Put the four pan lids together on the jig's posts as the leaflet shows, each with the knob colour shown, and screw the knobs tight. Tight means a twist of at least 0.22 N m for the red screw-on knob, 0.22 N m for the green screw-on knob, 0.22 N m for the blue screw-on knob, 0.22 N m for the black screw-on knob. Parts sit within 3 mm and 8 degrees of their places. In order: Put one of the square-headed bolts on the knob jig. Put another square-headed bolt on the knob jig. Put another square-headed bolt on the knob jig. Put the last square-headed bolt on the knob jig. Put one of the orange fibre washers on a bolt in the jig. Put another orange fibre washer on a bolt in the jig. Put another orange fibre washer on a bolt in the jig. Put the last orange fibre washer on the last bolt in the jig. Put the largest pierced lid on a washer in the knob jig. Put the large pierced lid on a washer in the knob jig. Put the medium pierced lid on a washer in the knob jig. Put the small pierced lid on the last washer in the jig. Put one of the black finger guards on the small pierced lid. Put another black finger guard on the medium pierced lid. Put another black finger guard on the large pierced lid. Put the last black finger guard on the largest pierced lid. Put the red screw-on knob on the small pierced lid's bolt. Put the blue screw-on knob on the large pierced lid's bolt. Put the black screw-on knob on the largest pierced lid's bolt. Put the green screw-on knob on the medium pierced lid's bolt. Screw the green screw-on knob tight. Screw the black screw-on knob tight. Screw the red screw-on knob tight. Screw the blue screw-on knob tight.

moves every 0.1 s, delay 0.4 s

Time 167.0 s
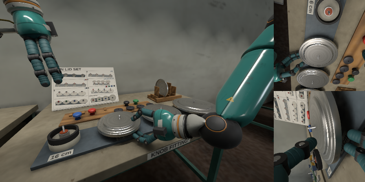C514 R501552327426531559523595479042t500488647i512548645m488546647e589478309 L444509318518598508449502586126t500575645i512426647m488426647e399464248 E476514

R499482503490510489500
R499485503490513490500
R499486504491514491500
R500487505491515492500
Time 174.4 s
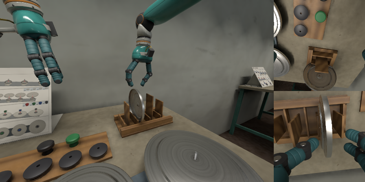C514 R506520356495600498408494461038t500491645i512546647m488546647e562443308 L444509318518598508449502586126t500575645i512426647m488426647e399464247 E476514

R498508502
R495516503500499500500
R497521502
R500520502
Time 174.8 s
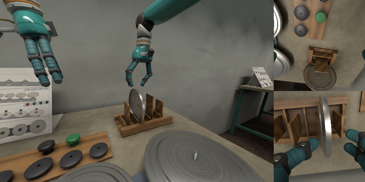C514 R506519356495600498408494461038t500491645i512546647m488546647e562443308 L444509318518598509449502586126t500575645i512426647m488426647e399464248 E476514

R503516502
R505511502
R504506501
hold
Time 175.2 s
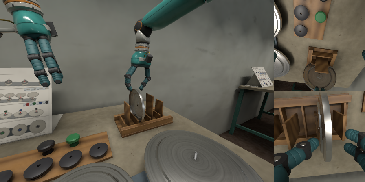C514 R505525357495600498409494460038t500491645i512546647m488546647e560447310 L444509318518598509449502586126t500575645i512426647m488426647e399464248 E476514

hold
Rt500511495i500492500m500490500
Rt500524484i500485500m500485500
Ri500487501m500487501
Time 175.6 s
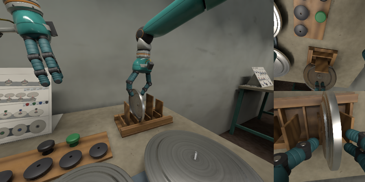C514 R506531358495600498409494460038t500491645i512546647m488546647e561450311 L444509318518598509449502586126t500575645i512426647m488426647e399464248 E476514

Rt500515488i500489501m500489501
Rt500506494i500489501m500489501
Ri500488500m500488500
Rt500501497i500488500m500488500
Rt500500497i500487499m500486499
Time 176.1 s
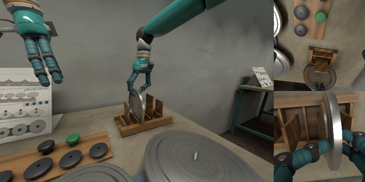C514 R506531358495600498409494460008t500510634i512535647m488534647e561450311 L444509318518598509449502586126t500575645i512426647m488426647e399464248 E476514

Rt500498498i500486498m500485497
Rt500498499
Rt500500498
Rt500505495
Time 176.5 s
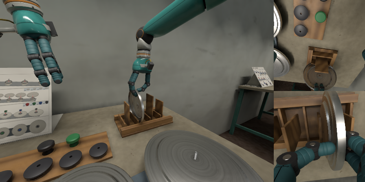C514 R506531358495600498409494460000t500512631i512527649m488527649e561450311 L444509318518598509449502586126t500575645i512426647m488426647e399464248 E476514

R501499501500500500500t500508493
R501493501
R501484500e500490497
R501471500e501484495
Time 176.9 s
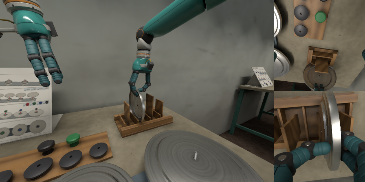C514 R506531358494600498409494460000t500506631i512522649m488521649e561450311 L444509318518598509449502586126t500575645i512426647m488426647e399464248 E476514

R501463497e504482494
R504462490e511480492
R509466480e519477489
R515476469e528477487
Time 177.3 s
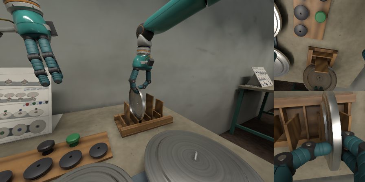C514 R507526358494600498409494460000t500508630i512522649m488522649e561448310 L444509318518598509449502586126t500575645i512426647m488426647e399464247 E476514

R519490460e535482486
R520497457e534484485
R518498460e531489486
R513499470e522494490
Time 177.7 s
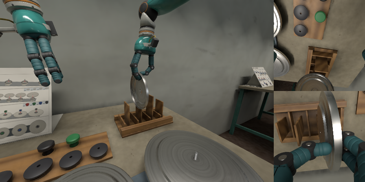C514 R509511352494600498408494460000t500508630i512522649m488522649e567439306 L444509318518598509449502586126t500575645i512426647m488426647e399464247 E476514

R509500482
R504500491
hold
hold
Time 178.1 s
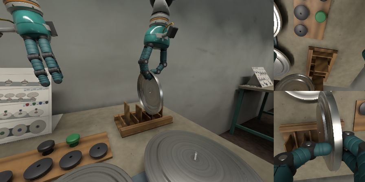C514 R517510334494600498409494460000t500508630i512522649m488522649e581432300 L444509318518598509449502586126t500575645i512426647m488426647e399464247 E476514

hold
B499501500
B499503500
B498505500
B496507500
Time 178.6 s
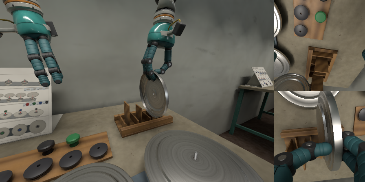C514 R518509330494600497409493460000t500508630i512522649m488522649e585431298 L444509318518598509449502586126t500575645i512426647m488426647e399464248 E476514

B495510500
B494513500
B492515500
B491517500
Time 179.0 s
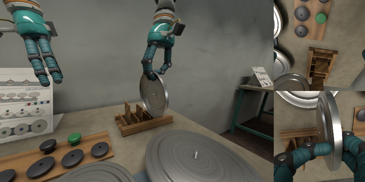C514 R518510330494600497409493460000t500508630i512522649m488522649e585431298 L444509318518598508449502586126t500575645i512426647m488426647e399464248 E476514

B490520500
B489522500
B488524500
B488526500
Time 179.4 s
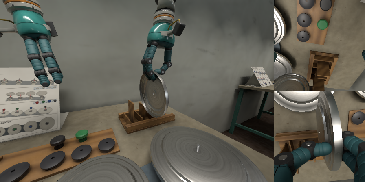C514 R518510330494600497409493460000t500508630i512522649m488522649e586431299 L444509318518598508449502586126t500575645i512426647m488426647e400464248 E476514

B487528500
B485530500
B484531500
B484532500
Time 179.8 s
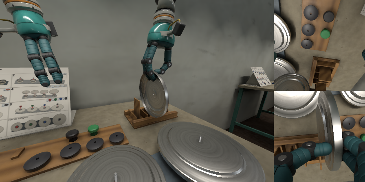C514 R518510330494600497409493460000t500508630i512522649m488522649e586431299 L444509318518598509449502586126t500575645i512426647m488426647e400464249 E476514

B483534500
B483536500
B482537500
B481538500
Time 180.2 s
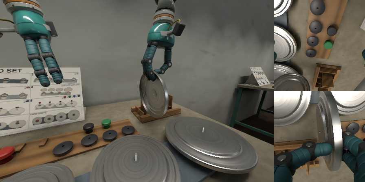C514 R518509330494600497409493460000t500508630i512522649m488522649e586431300 L444509318518598509449502586126t500575645i512426647m488426647e400464249 E476514

B481538500
B481538500
B481539500
B481540500
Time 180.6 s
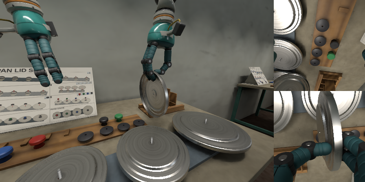C514 R518510330494600497409493460000t500508630i512522649m488522649e586431300 L444509318518598508449502586126t500575645i512426647m488426647e401464249 E476514

B480540500
B480539500
B481539500
B481539500
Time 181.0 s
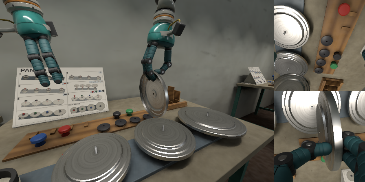C514 R518510330494600497409493460000t500508630i512522649m488522649e586431300 L444509318518598508449502586126t500575645i512426647m488426647e401464249 E476514

B481538500
B482537500
B482536500
B482536500
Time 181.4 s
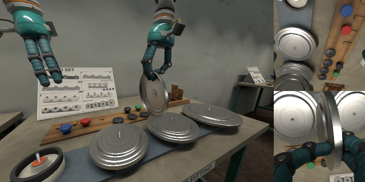C514 R518510330494600497409493460000t500508629i512522649m488522649e586431300 L444509318518598509449502586126t500575645i512426647m488426647e401464249 E476514

B483534500
B484533500
B485531500
B486529500
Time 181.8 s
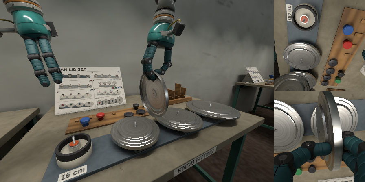C514 R518510330494600497409493460000t500508630i512522649m488522649e586431300 L444509318518598509449502586126t500575645i512426647m488426647e400464249 E476514

B486528500
B487526500
B488524500
B490522500
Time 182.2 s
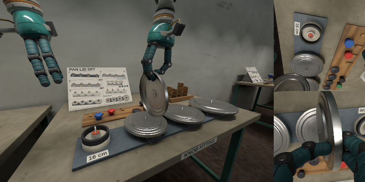C514 R518509330494600497409493460000t500508630i512522649m488522649e586431299 L444509318518598509449502586126t500575645i512426647m488426647e400464249 E476514

B491519500
B492517500
B492515500
B493512500
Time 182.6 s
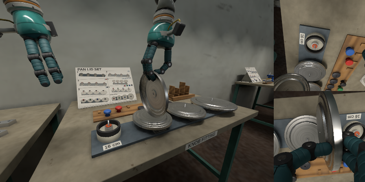C514 R518509330494600497409493460000t500508629i512522649m488522649e586431299 L444509318518598509449502586126t500575645i512426647m488426647e400464249 E476514

B495509500
B497507500
B498505500
hold
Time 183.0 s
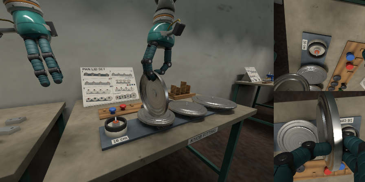C514 R518510330494600497409493460000t500508630i512522649m488522649e585431299 L444509318518598509449502586126t500575645i512426647m488426647e400464248 E476514

hold
hold
hold
hold
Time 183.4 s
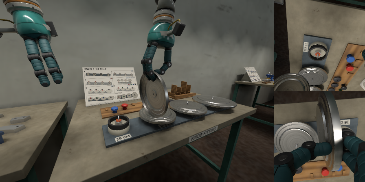C514 R518510330494600497409493460000t500508630i512522649m488522649e585431298 L444509318518598509449502586126t500575645i512426647m488426647e399464248 E476514

hold
R497499501501496499500
R494499502502491497500
R490499502502487495500
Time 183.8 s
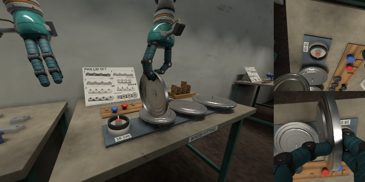C514 R518510330494600497409493460000t500508630i512522649m488522649e585431298 L444509318518598509449502586126t500575645i512426647m488426647e399464247 E476514

R488499502503485494500
R487500501505484494500
R487500501506484494500
R489500500506484494500e482494500
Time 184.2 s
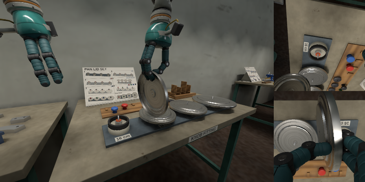C514 R517509331497600499412497452000t500508630i512522649m488522649e583431299 L444509318518598509449502586126t500575645i512426647m488426647e399464247 E476514

R489500499506484494500e481493499
R489500498507484494500
R489501498508484495500
R489501498508485495500
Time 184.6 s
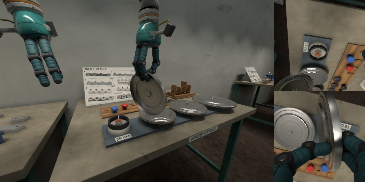C514 R511509332506600506427509432000t500508630i512522649m488522649e574430301 L444509318518598509449502586126t500575645i512426647m488426647e399464248 E476514

R490502497508485495500
R491502496509485496500
R491503496509485496500
R492504496509485497500e491492495
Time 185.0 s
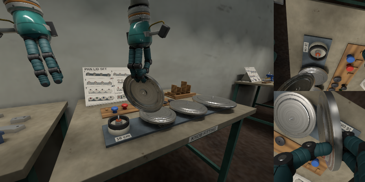C514 R507509332512597519447523418000t500508630i512522649m488522649e567428300 L444509318518598509449502586126t500575645i512426647m488426647e399464248 E476514

R493504496510485497500e492494496
R494504496510485498500e495496497
R495506496510485498500
R495504497511486499500
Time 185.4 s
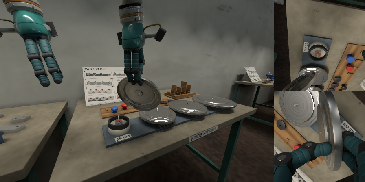C514 R502511331513593534469537412000t500508630i512522649m488522649e562426300 L444509318518598509449502586126t500575645i512426647m488426647e399464248 E476514

R496507496511486499500
R497507496511486500500
R497507497512486501500
R498509497512486501500
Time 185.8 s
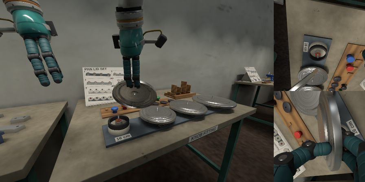C514 R499513329506586551490551414000t500508630i512522649m488522649e560424298 L444509318518598509449502586126t500575645i512426647m488426647e399464247 E476514

R499510497511486502500
R499509498511486502500
R499510499512486503500
R499511500512486504500
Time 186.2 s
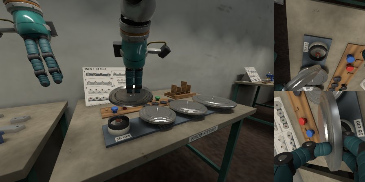C514 R498516328493576565508565424000t500508630i512522649m488522649e559424298 L444509318518598509449502586126t500575645i512426647m488426647e399464248 E476514

R500512500512486505500
R500512500512487505500e513528515
R500513501511487506500e518535515
R500514502511487507500e524539514
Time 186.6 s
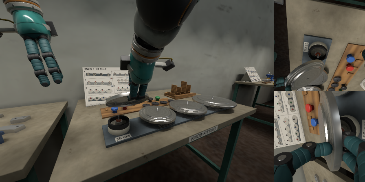C514 R497520327476564573520577439000t500509629i512522649m488522649e560429301 L444509318518598509449502586126t500575645i512426647m488426647e399464248 E476514

R501515502511487507500e526542512
R500514504512487508500e527541508
R500516504512487509500e527542505
R500515505512488510500e526541502
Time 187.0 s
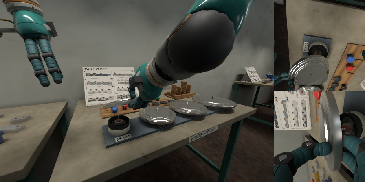C514 R496526327456549576524587458000t500508630i512522649m488522649e565441307 L444509318518598509449502586126t500575645i512426647m488426647e399464247 E476514

R500518505511489510500e523542500
R499519506511489511500e520542498
R498518506511489512500e514540496
R498517504509492510500e505534498
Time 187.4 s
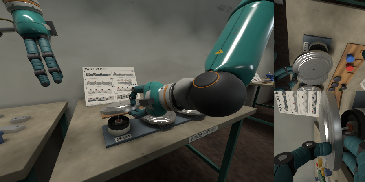C514 R496532329438529572519596478000t500508630i512523649m488522649e576459311 L444509318518598509449502586126t500575645i512426647m488426647e399464247 E476514

R497513503506495508500
R497508501503497505500
R499501500502499502500
R500499500
